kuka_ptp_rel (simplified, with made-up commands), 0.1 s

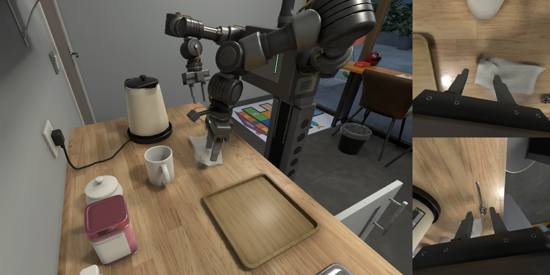R joints 103 17 -89 110 -69 12 96, 461 -7 100, -1 34 -94, -100 -3 0, 37. L joints -57 145 45 104 -52 13 142, 564 296 57, 16 -6 -98, -25 -97 2, 56. Torso joints 699. Camera 821 780 463, -37 -75 -54, -89 45 -1

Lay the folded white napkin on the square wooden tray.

L: PTP_REL {A1 -0.40, A2 0.02, A3 -0.01, A4 0.40, A5 0.23, A6 -0.60, A7 0.35}
